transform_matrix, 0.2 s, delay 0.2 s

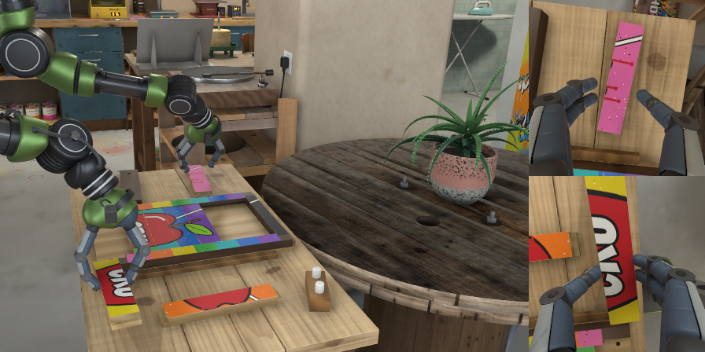R 237 -270 847, -6 -35 -94, -100 0 6, 38, tips 0 -27 144, 12 28 147, -12 29 146. L 517 252 845, -4 39 -92, 100 2 -3, 53, tips 0 36 146, 12 -34 147, -12 -34 147. Base. Camera 172 -1131 1356, 34 87 -36, 94 -35 3
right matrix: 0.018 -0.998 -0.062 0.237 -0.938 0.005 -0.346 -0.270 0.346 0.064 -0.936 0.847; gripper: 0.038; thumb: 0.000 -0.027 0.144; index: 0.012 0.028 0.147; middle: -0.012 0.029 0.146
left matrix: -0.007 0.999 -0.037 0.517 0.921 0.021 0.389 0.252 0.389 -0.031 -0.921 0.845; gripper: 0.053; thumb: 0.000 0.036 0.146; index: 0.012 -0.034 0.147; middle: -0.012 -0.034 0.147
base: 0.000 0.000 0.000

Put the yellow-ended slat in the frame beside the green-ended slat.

right matrix: 0.143 -0.988 -0.066 0.242 -0.924 -0.109 -0.367 -0.162 0.355 0.113 -0.928 0.858; gripper: 0.023; thumb: 0.000 0.005 0.130; index: 0.012 0.000 0.137; middle: -0.012 0.000 0.136
left matrix: -0.007 0.999 -0.037 0.517 0.921 0.021 0.389 0.251 0.390 -0.031 -0.920 0.845; gripper: 0.052; index: 0.012 -0.033 0.147
